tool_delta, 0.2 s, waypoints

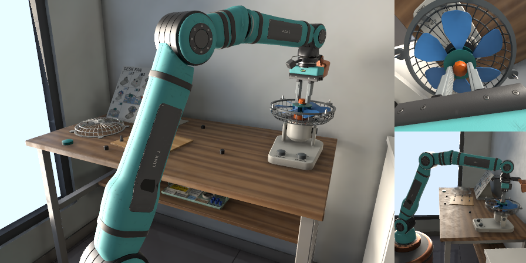R 397 235 1090, 0 100 0, -68 0 73, 28. Base. Camera 441, 0 32 95, 100 0 0

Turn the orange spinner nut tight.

R501500501501500574472 B500500500
